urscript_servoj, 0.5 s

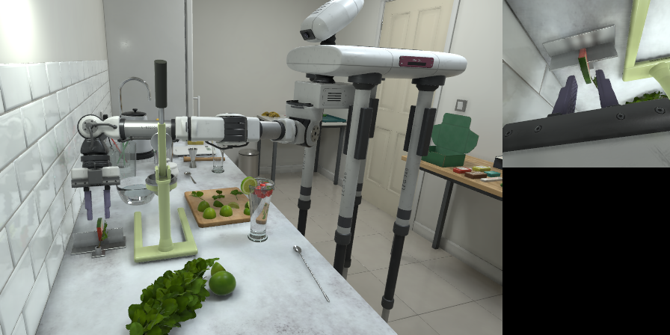R joints -33 98 100 41 98 93 81, 919 230 990, 0 35 -94, -100 -4 -1, 29. Torso joints 667. Base. Camera 803 1094 1376, -31 -90 -30, -95 31 4
servoj([-0.5771, 1.7121, 1.7375, 0.7233, 1.7082, 1.6181, 1.4059])
rq_move(187)
set_torso([0.667])
set_base([0.000, 0.000, 0.0000])

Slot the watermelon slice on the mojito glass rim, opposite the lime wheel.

servoj([-0.5853, 1.6808, 1.7504, 0.7421, 1.7188, 1.5858, 1.3858])
